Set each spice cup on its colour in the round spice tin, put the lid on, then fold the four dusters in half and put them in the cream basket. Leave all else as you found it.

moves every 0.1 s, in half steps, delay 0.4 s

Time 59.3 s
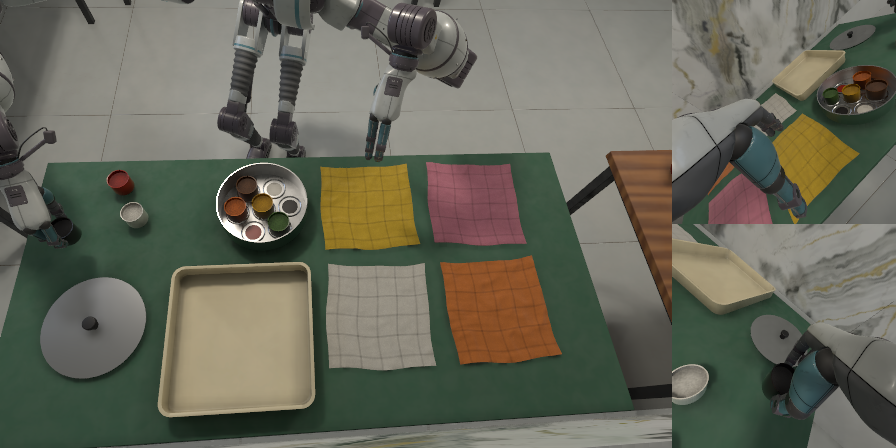C565 R355736355500600500529500404032t521521653i522592654m509556579e293678481 L542712416500600500521500598119t521513652i530370654m506370654e606736501

R596500526e521484473
R596498526e526486469
R596502526e528490466
R595500524501500498500t502513499e532488464
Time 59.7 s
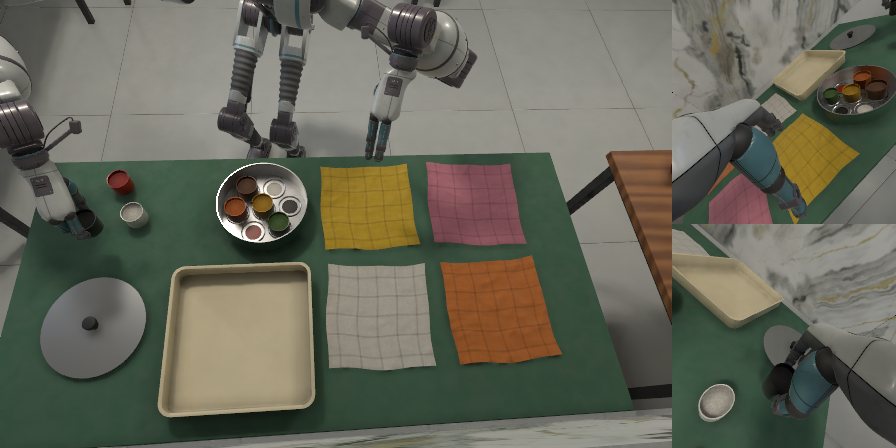C565 R370733359500600500529500404032t521521653i522592654m509556579e295675478 L542712416500600500521500598119t521513652i530370654m506370654e606736501

R593500526e536486462
R595500527e536490462
R596500526e540488460
R595498524e548486456
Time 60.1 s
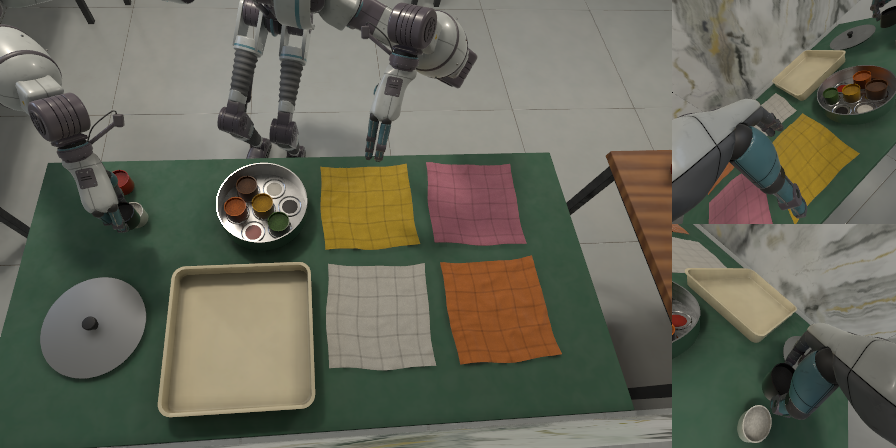C565 R391733364500600499529499404032t521521653i522592654m509556579e301672472 L542712416500600500521500598119t521513652i530370654m506370654e606736501

R595500527e551488456
R595502527e550492458
R596498526500498500500e554486458
R596500526
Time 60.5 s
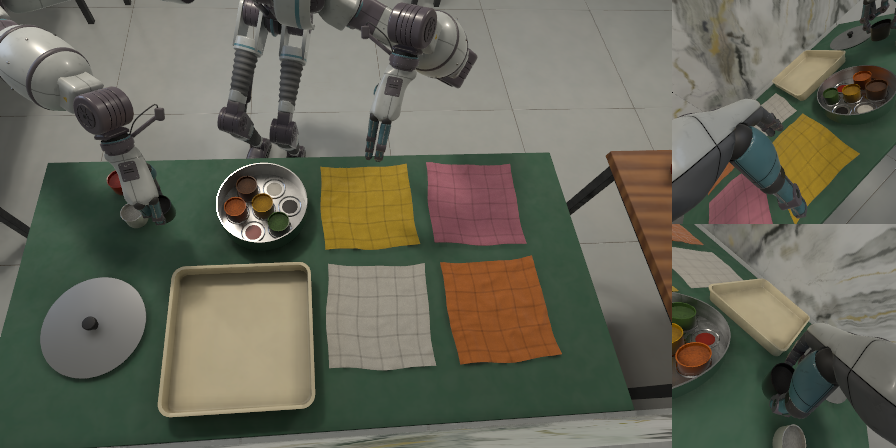C565 R412733369500600500529500404032t522522653i522592654m509556579e309669463 L542712416500600500521500598119t521513652i530370654m506370654e606735501

R595502524
R595496524e567490458
R595500527e570486461
R595498527e575488461
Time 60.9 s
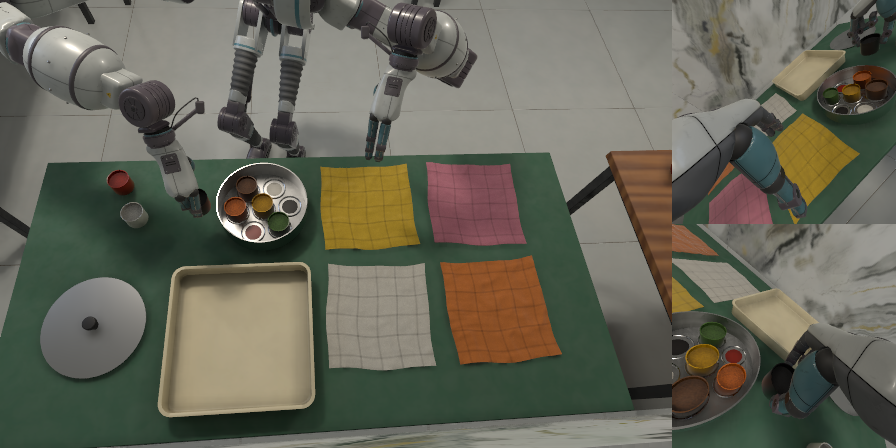C565 R432733375500600500529500404032t522522653i522592654m509556579e320667454 L542712416500600500521500598119t521513652i530370654m506370654e606735501

R595500527e576494463
R595498524e582492465
R592504525e580496468
R589502525e579494472
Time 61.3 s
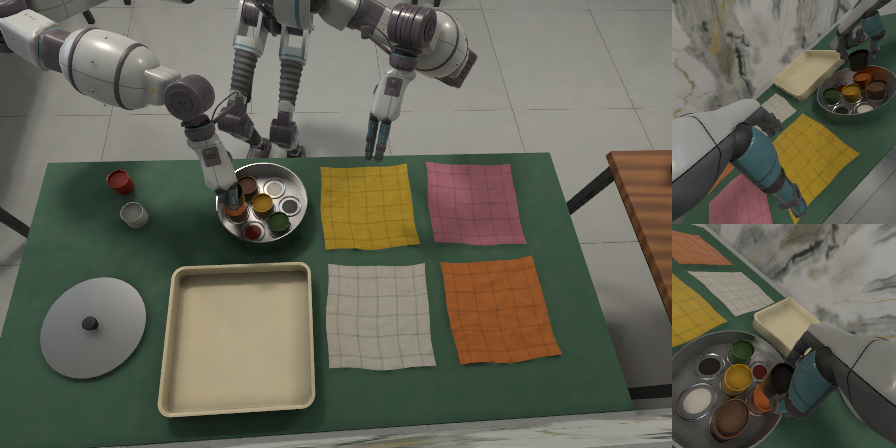C565 R453733380500600500529500404032t522522653i522592654m509556579e334664445 L542712416501600500521500598119t521513652i530370654m506370654e606735500

R577508521
R558514516500500500500
R537524511
R519530505
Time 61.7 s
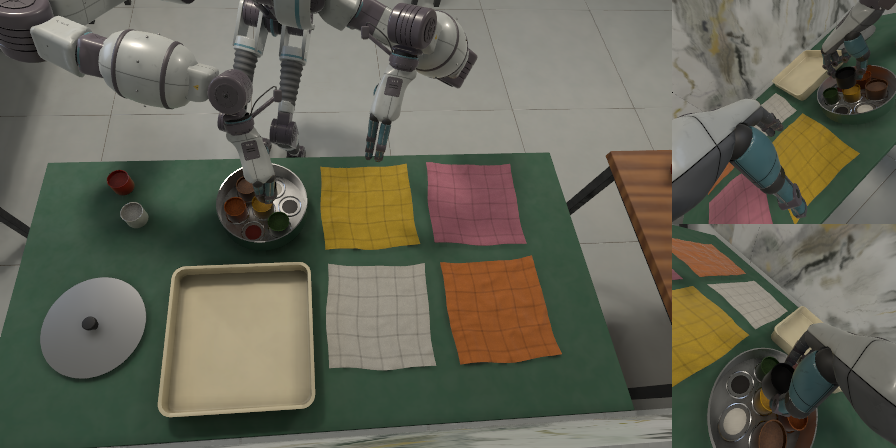C565 R473733386500600500529500404032t522522653i522592654m509556579e351663437 L542712416500600500521500598119t521513652i530370654m506370654e606736501

R507536500
R500538500e504518495
R498534499e502514497
R500530500e502514497
